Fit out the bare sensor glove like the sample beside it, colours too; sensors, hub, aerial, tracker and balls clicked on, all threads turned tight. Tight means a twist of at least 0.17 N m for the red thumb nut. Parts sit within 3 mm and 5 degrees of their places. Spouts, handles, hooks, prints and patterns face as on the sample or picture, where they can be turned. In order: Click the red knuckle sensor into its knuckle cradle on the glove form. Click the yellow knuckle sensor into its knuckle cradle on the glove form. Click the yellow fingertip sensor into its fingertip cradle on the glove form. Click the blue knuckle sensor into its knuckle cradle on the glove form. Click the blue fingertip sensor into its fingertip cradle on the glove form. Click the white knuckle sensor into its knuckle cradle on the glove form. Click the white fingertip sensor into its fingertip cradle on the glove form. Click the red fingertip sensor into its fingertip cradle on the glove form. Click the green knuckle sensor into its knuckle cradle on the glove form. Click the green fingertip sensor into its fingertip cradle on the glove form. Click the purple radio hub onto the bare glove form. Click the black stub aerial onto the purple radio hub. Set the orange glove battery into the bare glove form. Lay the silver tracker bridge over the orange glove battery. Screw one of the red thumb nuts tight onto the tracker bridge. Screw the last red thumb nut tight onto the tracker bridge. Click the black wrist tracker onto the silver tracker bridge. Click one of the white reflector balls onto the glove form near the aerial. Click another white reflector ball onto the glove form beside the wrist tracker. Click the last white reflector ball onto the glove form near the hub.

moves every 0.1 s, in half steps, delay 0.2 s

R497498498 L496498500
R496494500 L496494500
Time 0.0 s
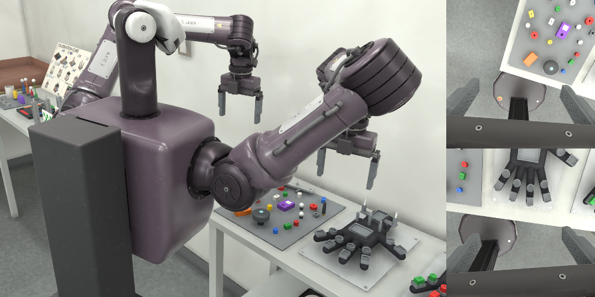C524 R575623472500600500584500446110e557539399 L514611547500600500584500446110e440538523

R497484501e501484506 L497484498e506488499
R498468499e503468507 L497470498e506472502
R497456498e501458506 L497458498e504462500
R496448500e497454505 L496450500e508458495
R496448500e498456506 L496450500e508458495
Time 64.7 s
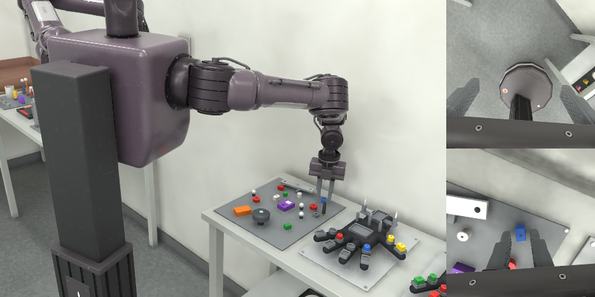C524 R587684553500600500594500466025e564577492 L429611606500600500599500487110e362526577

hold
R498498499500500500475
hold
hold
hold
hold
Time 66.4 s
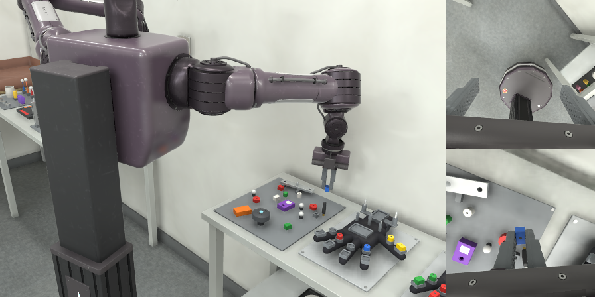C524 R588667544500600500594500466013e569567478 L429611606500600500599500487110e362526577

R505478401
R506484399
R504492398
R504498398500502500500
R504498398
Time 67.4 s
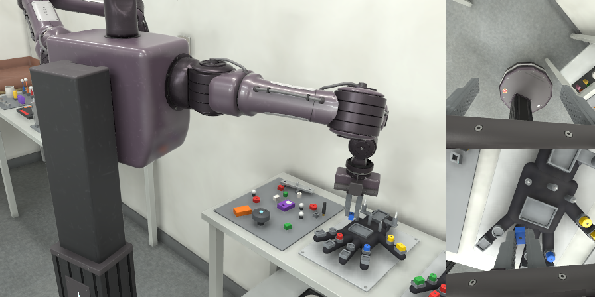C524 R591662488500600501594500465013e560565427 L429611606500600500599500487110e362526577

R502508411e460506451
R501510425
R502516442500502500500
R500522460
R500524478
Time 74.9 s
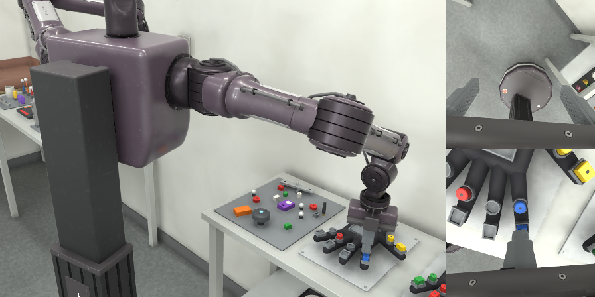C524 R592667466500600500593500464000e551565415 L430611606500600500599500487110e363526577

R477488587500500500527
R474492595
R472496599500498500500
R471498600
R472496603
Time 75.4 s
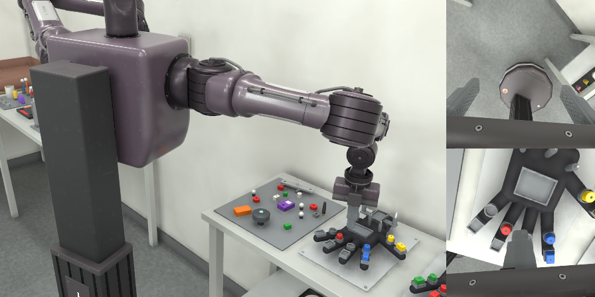C524 R586664489500600500593500464000e561565429 L430611606500600500599500487110e362526577

R472496603
R472498603502498501500e528494597 Le502500501
R473500601
R474496602
R471502600
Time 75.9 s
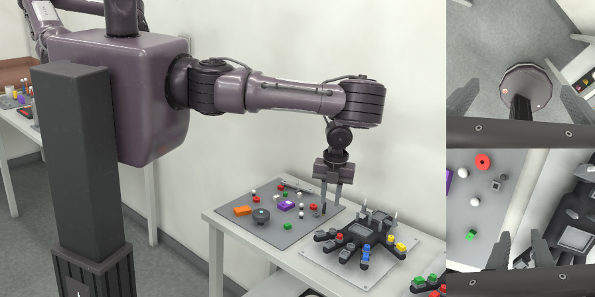C524 R579663518500600500594500466027e569564454 L429611606500600500599500487110e362526577

R471504600500498500500
R473510601
R473518597
R476526585e478514597
R482534569
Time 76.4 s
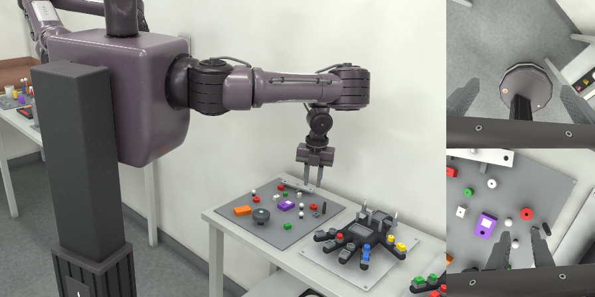C524 R572666547500600500594500466027e568567482 L429611606500600500599500487110e362526577

R488540545
R493544522501498498500
R497536508
R498526499
R499514497
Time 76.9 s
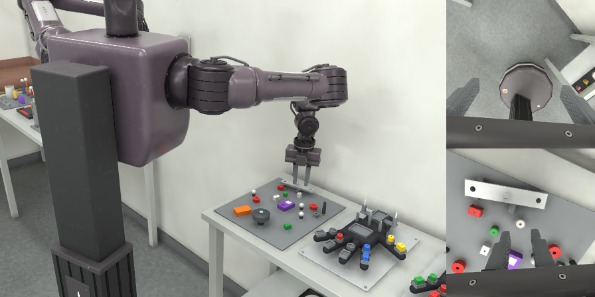C524 R568676561500600499594500467027e563572496 L429611606500600500599500487110e362526577

hold
hold
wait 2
R502498497
hold
hold
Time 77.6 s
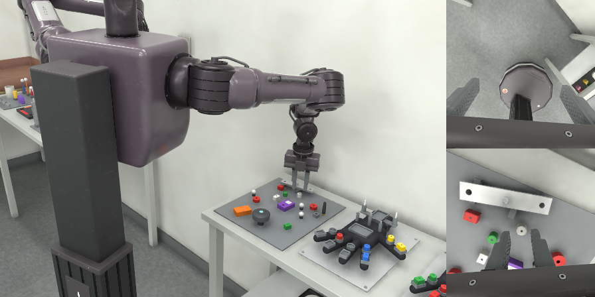C524 R568679561500600500594500467027e563573496 L429611606500600500599500487110e362526577

R499498497
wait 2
R499510497
R499522497
R499526497
R498520499
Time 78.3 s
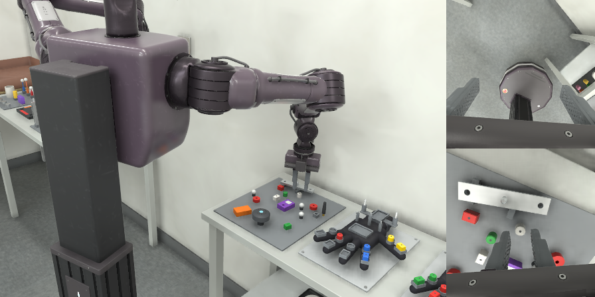C524 R568681561500600500594500467027e562575496 L429611606500600500599500487110e362526577

R498508499
hold
R498498496500500500473
hold
hold
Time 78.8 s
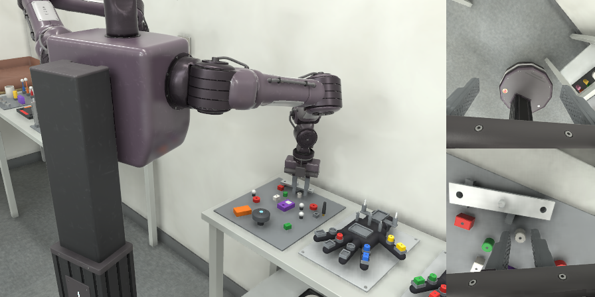C524 R568684561500600500594500467027e562576497 L429611606500600500599500487110e362526577

hold
hold
hold
hold
hold
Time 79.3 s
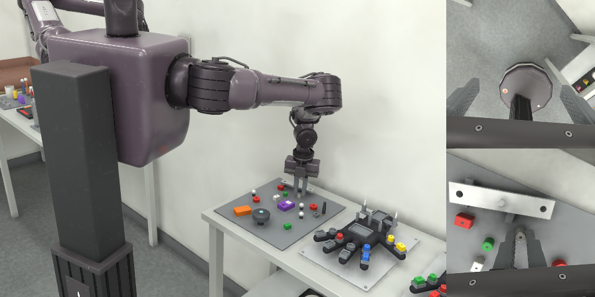C524 R568684561500600500594500467014e562576497 L429611606500600500599500487110e362526577

R499478497
R500454496
R503438485
R505434470500498500500e518464469
R509436449e522462448
R513444428499498502500e523468434
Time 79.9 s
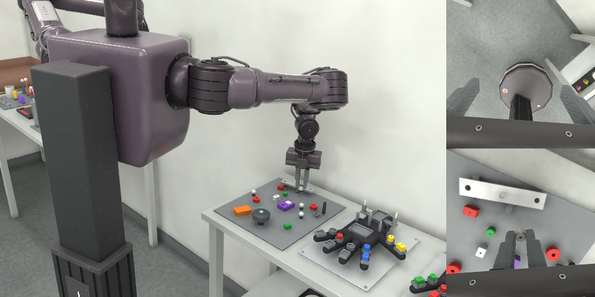C524 R569672558501600500595499468014e565570491 L429611606500600500599500487110e362526577

R517458411499496502500
R522470400
R523482394500498500500
R522490393500496500500
R522496393
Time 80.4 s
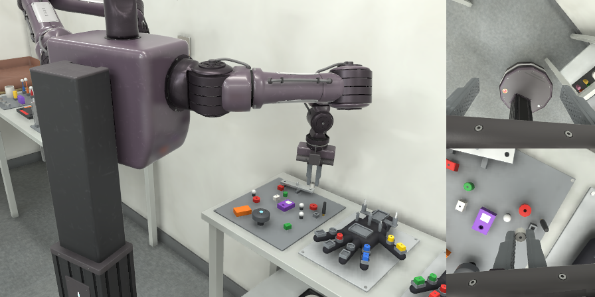C524 R574662534500600500595500470014e570564465 L429611606500600500599500487110e362527577

R522498393500498500500
R522500393500498500500e478498409
R522500393498496499500
R522502393
R522504395500498500500
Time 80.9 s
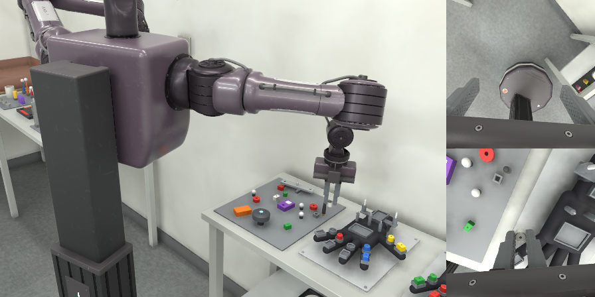C524 R581661504500600500596500473014e565564437 L429611606500600500599500487110e362526577

R520506403500498500500
R516510415500498500500
R512518434
R509522453498498499500e485506483
R504524476
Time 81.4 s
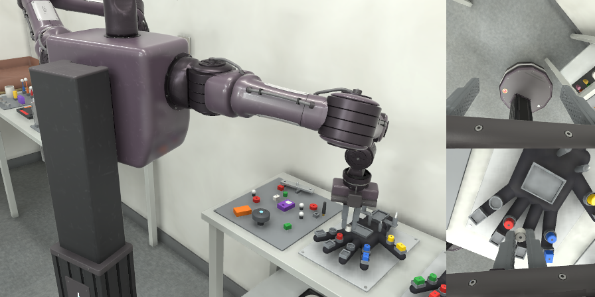C524 R587665479500600501597500475014e555565420 L429611606500600500599500487110e362526577

R502522494
R497514498
hold
hold
hold
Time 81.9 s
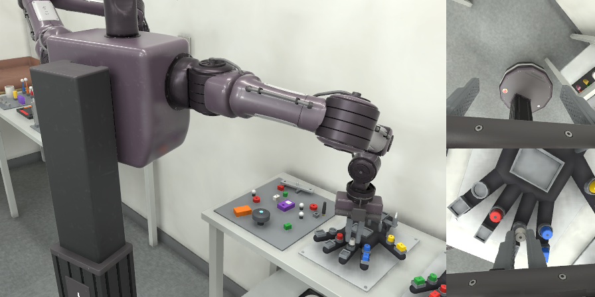C524 R587670476500600500597500476014e554566419 L430611606500600500599500487110e362526577

hold
hold
R499498502
R496498502
hold
hold
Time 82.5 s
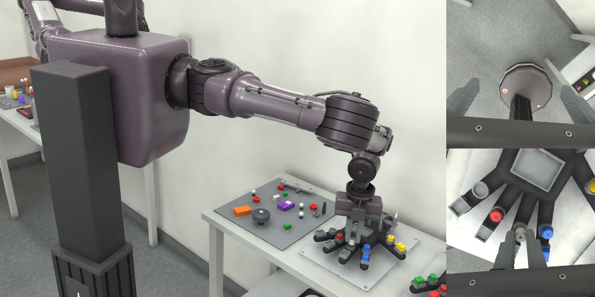C524 R587670476500600500597500476014e555566420 L429611606500600500599500487110e362526577

R498498499
hold
R498502499
R498506499
R498508499
R498510499
